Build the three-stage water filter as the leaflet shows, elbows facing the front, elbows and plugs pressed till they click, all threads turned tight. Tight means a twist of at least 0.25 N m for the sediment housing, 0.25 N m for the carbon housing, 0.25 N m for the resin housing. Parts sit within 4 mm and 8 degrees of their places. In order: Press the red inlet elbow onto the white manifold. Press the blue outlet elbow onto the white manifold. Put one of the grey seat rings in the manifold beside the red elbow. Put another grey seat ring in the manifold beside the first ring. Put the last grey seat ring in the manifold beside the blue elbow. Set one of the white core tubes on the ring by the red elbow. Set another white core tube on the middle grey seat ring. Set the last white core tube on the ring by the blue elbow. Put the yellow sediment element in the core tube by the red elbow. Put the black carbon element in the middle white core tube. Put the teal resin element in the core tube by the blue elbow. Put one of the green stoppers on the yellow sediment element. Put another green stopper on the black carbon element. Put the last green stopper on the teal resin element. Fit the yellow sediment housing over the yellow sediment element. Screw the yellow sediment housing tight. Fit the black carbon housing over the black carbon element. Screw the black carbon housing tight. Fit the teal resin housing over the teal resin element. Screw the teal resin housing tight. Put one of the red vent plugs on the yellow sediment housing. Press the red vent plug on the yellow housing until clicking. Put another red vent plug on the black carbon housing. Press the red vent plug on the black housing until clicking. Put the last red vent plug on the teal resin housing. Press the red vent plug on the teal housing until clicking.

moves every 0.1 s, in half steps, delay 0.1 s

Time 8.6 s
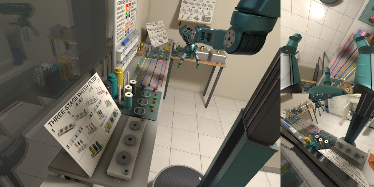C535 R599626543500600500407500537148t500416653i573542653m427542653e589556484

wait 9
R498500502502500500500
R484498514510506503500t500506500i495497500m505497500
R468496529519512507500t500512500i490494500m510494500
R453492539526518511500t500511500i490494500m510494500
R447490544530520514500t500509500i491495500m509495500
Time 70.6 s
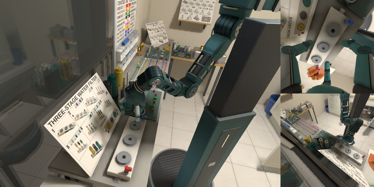C535 R504637404500600499596500472086t500449652i545526652m455526652e570611431

R516484574502538500500
R516490574502538500500
R516494573502538500500
R516500571500538498500
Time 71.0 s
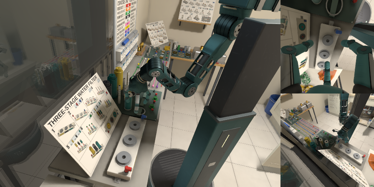C535 R507634420499600500585500447086t500449652i545526652m455526652e571613435

R513502569500538498500
R513510569502538500500
R515518569502538500500
R515530567502538500500
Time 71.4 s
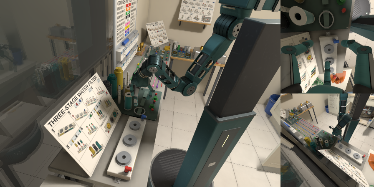C535 R510635434500600500568500426086t500449652i545526652m455526652e572615441

R515544565500538500500
R512562561500534500500
R511582553500530500500
R509592539502524500500
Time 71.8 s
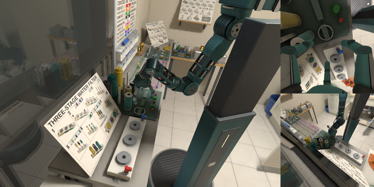C535 R513645447500600499547500412086t500449652i545526652m455526652e577618446

R505590524502516500500
R502576512
R501560506500502500500
R500538502
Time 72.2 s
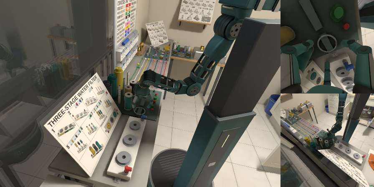C535 R514663452500600500538500408086t500449652i545526652m455526652e583620449

R500518500
R502504500
hold
hold
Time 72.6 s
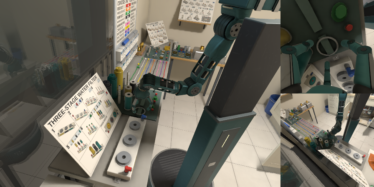C535 R514666452500600500538500407086t500449652i545526652m455526652e584620450

R500514500
R500528500
R500532500
R500526500
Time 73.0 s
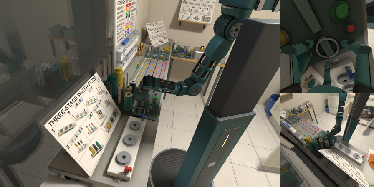C535 R514670452500600500538500407086t500449652i545526652m455526652e584620450

R500516500
hold
hold
Rt500503500i497499500m503499500
Rt500505500i496497500m504497500
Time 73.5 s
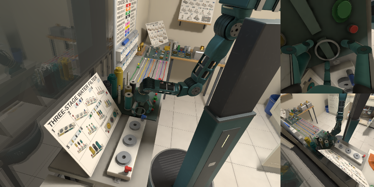C535 R514672452500600500538500407086t500449652i544526652m455526652e585620450

Rt500505500
Rt500505500i496498500m504497500
Rt500505500i496498500m504498500
Rt500505500i496498500m504498500
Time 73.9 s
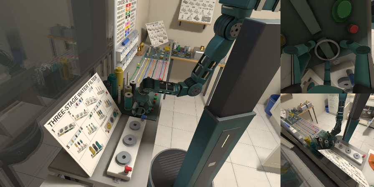C535 R514672452500600500538500407078t500454652i541524652m458524652e585620450

Rt500505500i496498500m504498500
Rt500505500i496498500m504498500
Rt500505500i496498500m504498500
Rt500501500i500500501m501500500
Rt500503499i496497499m505497499
Rt500505499i493496499m508496499
hold
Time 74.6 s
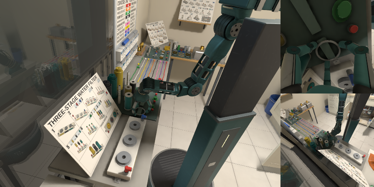C535 R514672452500600500538500407069t500460652i538522652m461523652e585620450

Rt500506499i492496499
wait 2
R500486500
R500468500
R500446500
R500430498
